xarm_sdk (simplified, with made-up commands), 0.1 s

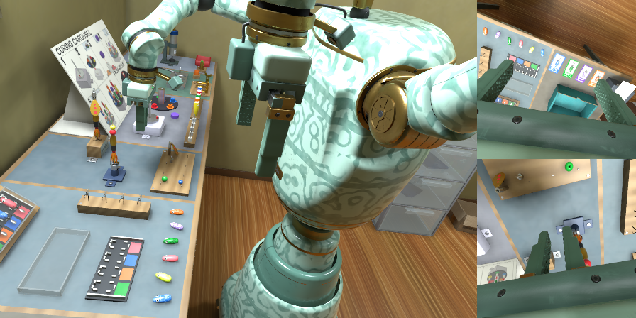R 496 -138 154, 1 0 -100, 16 99 0, 18. L 339 312 382, 0 0 -100, 0 100 0, 110. Base. Camera 456 663 578, -24 -81 -53, -97 18 16
right.set_servo_cartesian([495.9, -137.6, 154.0, 179.8, 0.5, 170.7])
right.set_gripper_position(139)
left.set_servo_cartesian([338.9, 312.4, 381.6, -179.9, 0.0, -179.9])
left.set_gripper_position(850)
base.move(0.0, 0.0, 0.0)

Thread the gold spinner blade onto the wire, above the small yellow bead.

right.set_servo_cartesian([460.8, -177.0, 131.5, 179.9, 0.0, 170.7])
left.set_servo_cartesian([339.1, 312.0, 381.6, -180.0, 0.1, -179.9])
